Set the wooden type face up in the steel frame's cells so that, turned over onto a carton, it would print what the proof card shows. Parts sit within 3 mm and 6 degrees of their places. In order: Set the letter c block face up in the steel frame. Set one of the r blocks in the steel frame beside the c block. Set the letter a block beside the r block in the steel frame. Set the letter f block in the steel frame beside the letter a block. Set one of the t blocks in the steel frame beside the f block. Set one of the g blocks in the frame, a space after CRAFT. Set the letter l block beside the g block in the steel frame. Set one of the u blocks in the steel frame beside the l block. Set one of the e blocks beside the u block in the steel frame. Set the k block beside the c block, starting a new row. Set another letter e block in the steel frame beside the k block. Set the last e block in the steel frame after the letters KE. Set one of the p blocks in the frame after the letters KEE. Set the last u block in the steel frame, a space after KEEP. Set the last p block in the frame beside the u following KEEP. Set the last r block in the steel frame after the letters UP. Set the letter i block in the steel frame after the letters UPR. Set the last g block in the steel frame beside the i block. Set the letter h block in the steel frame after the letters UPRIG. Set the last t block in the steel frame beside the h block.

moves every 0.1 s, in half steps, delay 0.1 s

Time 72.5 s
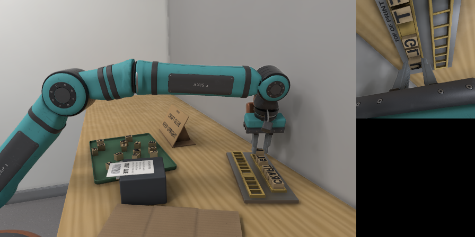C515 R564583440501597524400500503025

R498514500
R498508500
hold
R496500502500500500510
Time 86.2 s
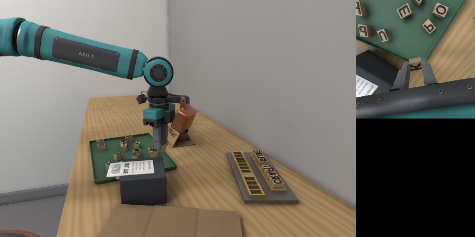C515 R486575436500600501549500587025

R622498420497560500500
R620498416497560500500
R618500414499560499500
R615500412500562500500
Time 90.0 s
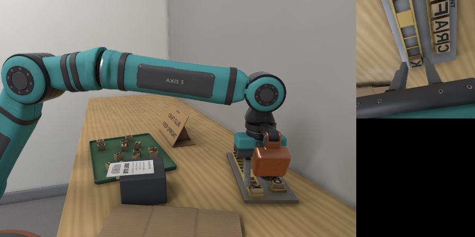C515 R547582391500600500600500497035

R445472551500486500500
R423482575500482500500
R403488590500476500500
R391492597500474500500
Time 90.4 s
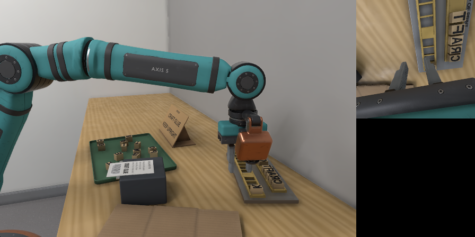C515 R536577402500600500600500507035

R385496596500472500500
R382496595500472500500
R378496589500472500500
R375496586500472500500
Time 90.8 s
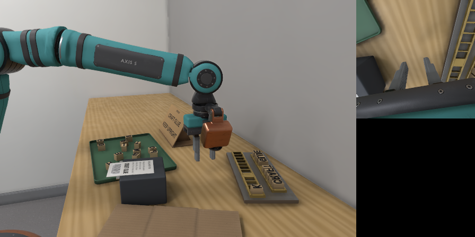C515 R515577420500600499597500525035

R372496580502472501500
R368498574501472503500
R365496568502474501500
R363498564500474500500
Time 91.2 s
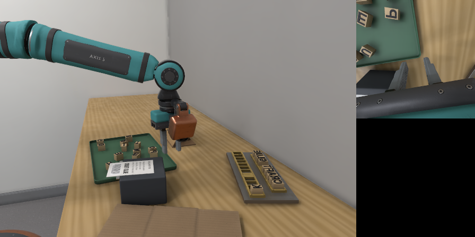C515 R491577435500600500591500542035

R360500558500472500500
R361506554500472500500
R368512548502474501500
R377518542502476501500
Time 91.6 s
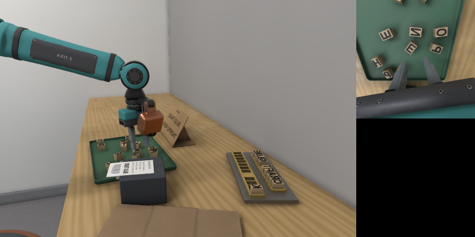C515 R465578446501600499582500558035

R405524531500482503500
R437524521500488503500
R470516511
hold
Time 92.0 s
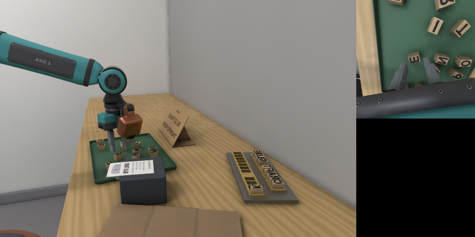C515 R448583451500600500575500567035

R496498499
hold
R499498499
hold
hold
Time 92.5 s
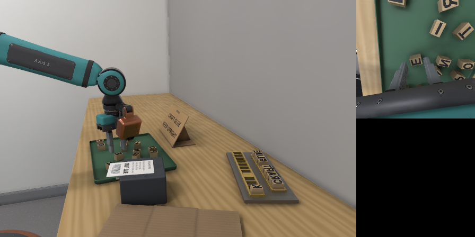C515 R448583451499600500575500567035

R499498499
hold
hold
R500498500
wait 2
R499512499
R499522499
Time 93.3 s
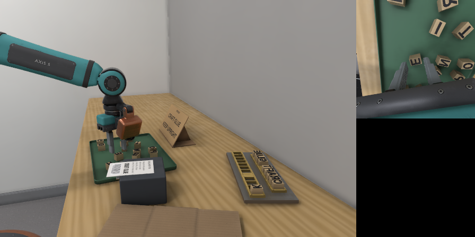C515 R448583451499600500575500567035

R497526500
R499520501
hold
R499504499501500499465
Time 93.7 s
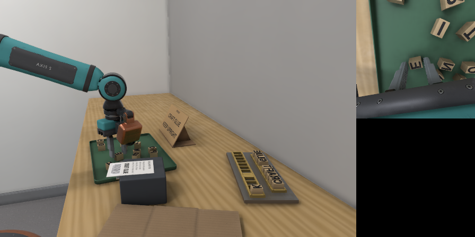C515 R448588451499600500575500567035

hold
hold
hold
R499494501
R499472501
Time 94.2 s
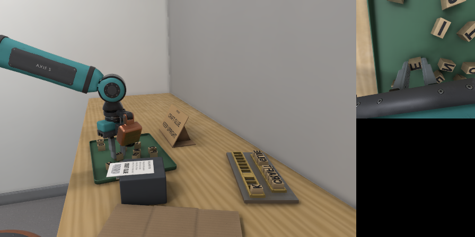C515 R448588451500600501575500567025

R501446499
R511434491499502499500
R530438481500506500500
R560448465500514500500
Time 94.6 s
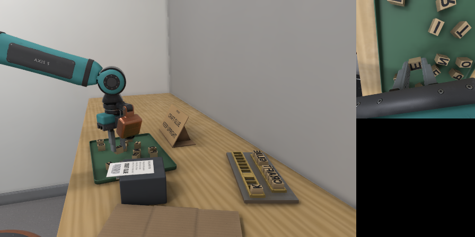C515 R449581451500600500575500566025

R587458451500520500500
R609466440499524502500
R619472432500526500500
R624476431498528499500
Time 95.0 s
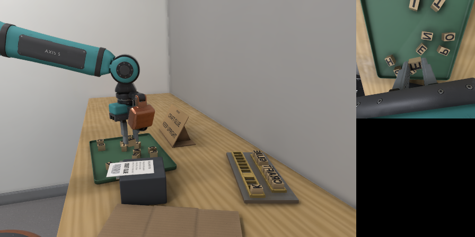C515 R464572443500600500582500557025

R623480429498528499500
R623486430498528499500
R624492429498528499500
R624496429499528497500
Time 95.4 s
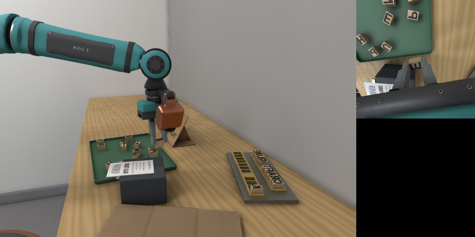C515 R487569429499600500591501541025

R625500429499528497500
R624506431501528498500
R624512432500528500500
R624520432500528500500
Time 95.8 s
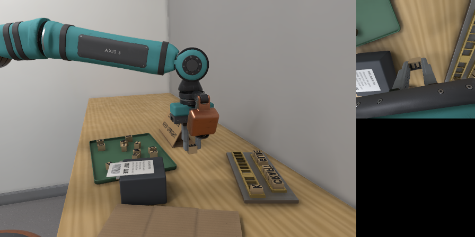C515 R512569416500600500597500524025

R621526432498528500500
R615530434498526498500
R604530442498524498500
R579526455500518498500
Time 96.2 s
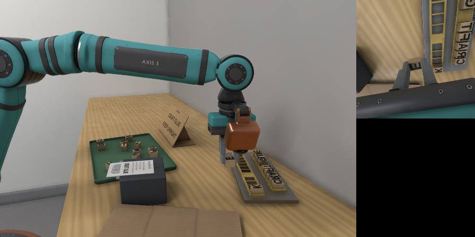C515 R535574403499600500600501506025

R553522471500512498500
R524510486500506498500
R508502496
hold
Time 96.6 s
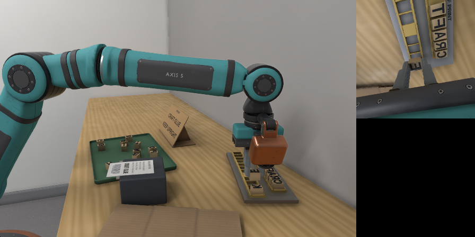C515 R547579396500600500600500497025

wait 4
R496496502
hold
R496494502
hold
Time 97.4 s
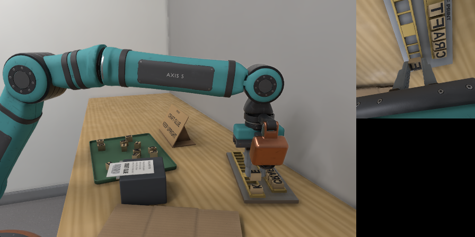C515 R547579396500600500600500496025

hold
hold
R498512500
R498528500
R498534500
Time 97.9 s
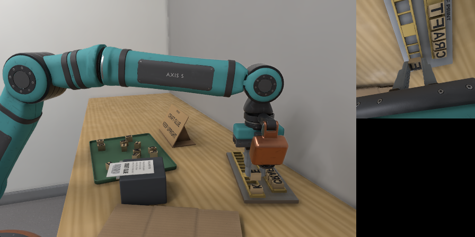C515 R547579396500600500600500496025

R496528502
R496518502
R498512500
R498504500
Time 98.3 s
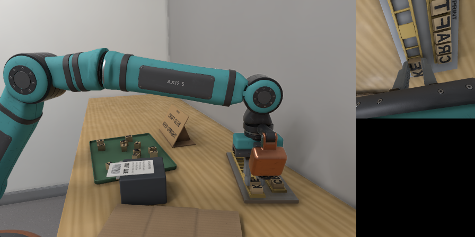C515 R547586396500600500600500496025

R498500500500500500510
R498498500498500500508
hold
R496496502500500500500
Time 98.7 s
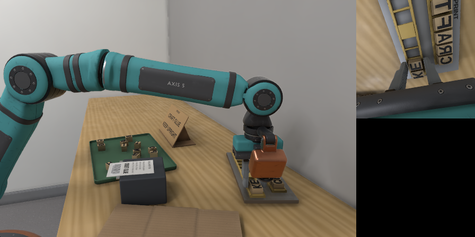C515 R547587396500600500600500496033

R496492502
R496474500
R496456502
R484450509500494500500
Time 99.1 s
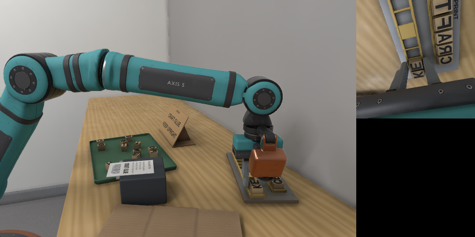C515 R547585396500600500600500496033

R469458519500486500500
R439470538500474500500
R412476556500462500500
R389478569500452500500
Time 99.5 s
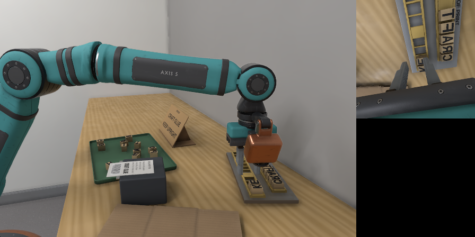C515 R542578399500600500600500505033

R381482575500448500500
R379486575500446500500
R377486576500446500500
R375486575500446500500
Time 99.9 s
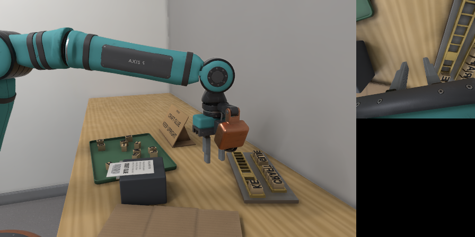C515 R521575413500600500593500537033

R376490576500446500500
R377494576500446500500
R376500577502446501500
R376508577501446501500
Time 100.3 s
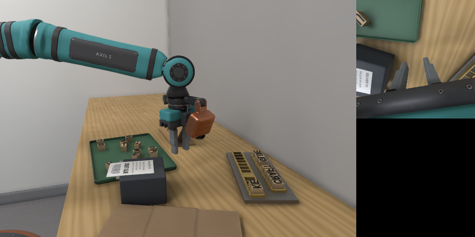C515 R498574427500600499574500567033

R378516577501448501500
R383526571500450500500
R394532565500454500500
R418534550501464502500
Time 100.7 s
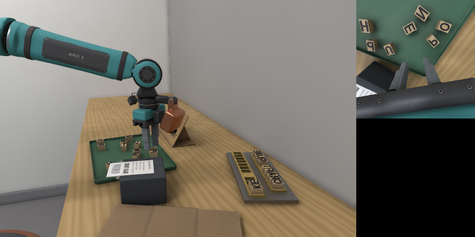C515 R475577441500600499546500589033

R445530534501476502500
R474520516
hold
R498498501502500499500
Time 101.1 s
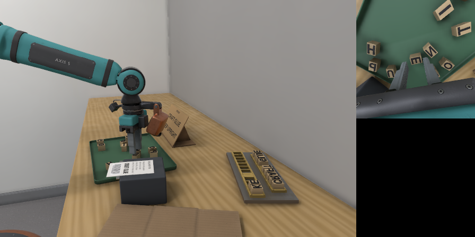C515 R463583449500600499529501596033

hold
hold
R498510499
R498522499
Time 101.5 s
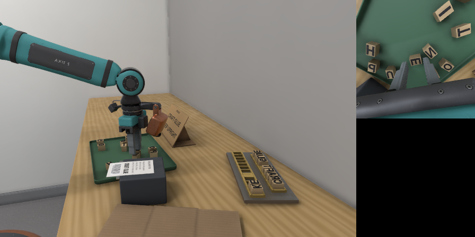C515 R463583449500600500529500596033

R498526501
R498520501
hold
R498502501500500500467
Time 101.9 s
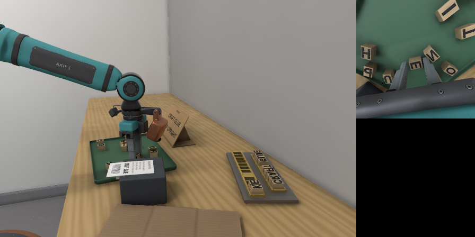C515 R463588449500600500529500596033

R498498501
hold
hold
R498494501
R498472501
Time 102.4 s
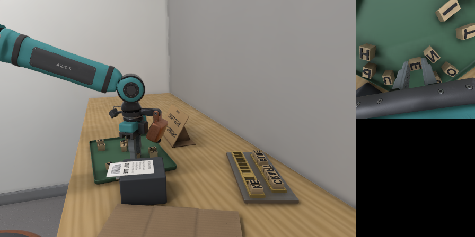C515 R463588449500600500529500596025

R499446498500498500500
R512434492500492500500
R528442483500482500500
R559460466500464500500
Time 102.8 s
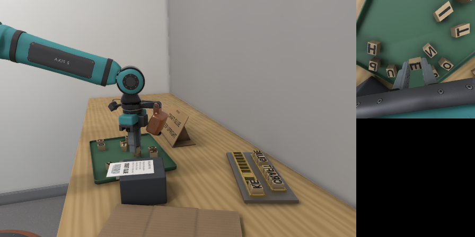C515 R464581448500600500527500596025

R585474452500446500500
R605488440500434500500
R615494434500428498500
R618498432498426498500
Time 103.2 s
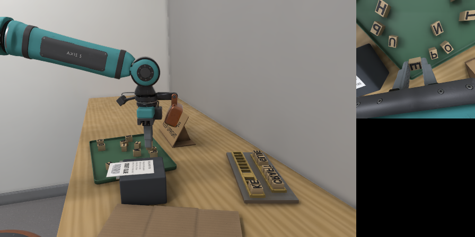C515 R478575441499600500497499600025

R620498431498424498500
R619498432498424499500
R620498433500424500500
R618498432500424500500
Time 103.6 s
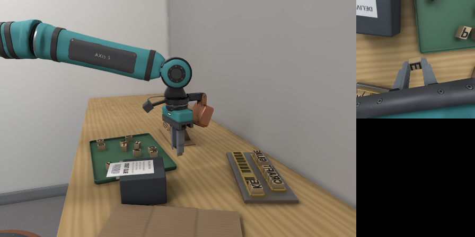C515 R501575428500600500450500586025

R619498433498424499500
R620500433500424497500
R618502433499424498500
R612506437499428498500
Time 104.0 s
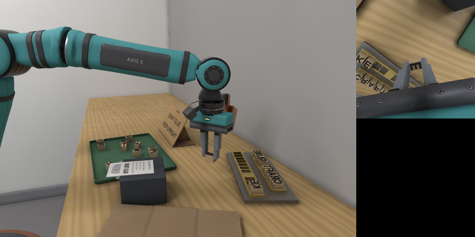C515 R522575416500600500418500557025

R601510442499434498500
R577512458500450500500
R550512472500466500500
R523508487
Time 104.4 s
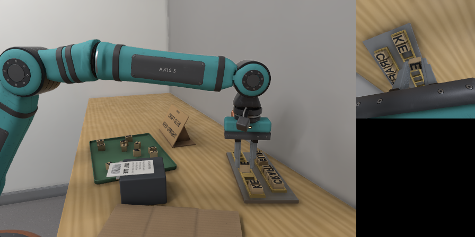C515 R544577404500600500401500511025

R506502494500494498500
hold
hold
R498496502
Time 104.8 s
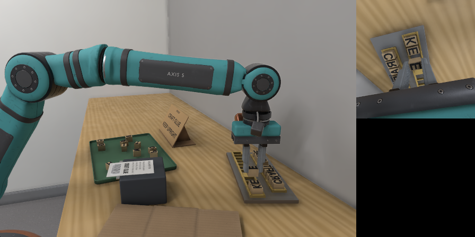C515 R547579402500600500400500504025

R498504502
R498518500498500500500
R498530498
R496530498
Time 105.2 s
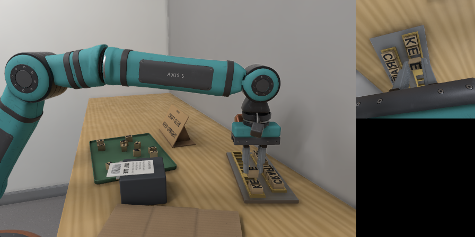C515 R548580402500600500400500504025

R496522500
R498512500
R498508502
hold
